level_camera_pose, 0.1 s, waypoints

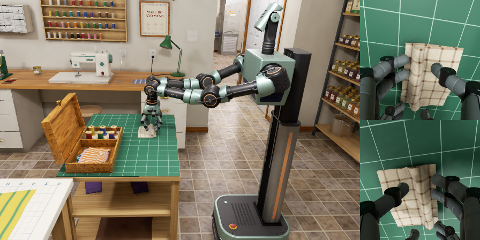R -142 677 1538, -2 100 -2, 100 2 -3, 31, tips 0 -24 145, 12 23 146, -12 24 146. L -136 677 1440, -2 100 2, -99 -1 -15, 31, tips 0 24 145, 12 -24 146, -12 -24 146. Base. Camera 1582, 1 40 92, 100 -3 0
R465669635498600498600502497031t500500500i500500500m500500500 L466669610498600502401499485031t500500500i500500500m500500500 B500500500

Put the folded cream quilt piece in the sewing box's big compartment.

R464672635498600498600502497028t500501500i500501500m500500501 L466672610498600503401498485021t500493498i500506499m500506499
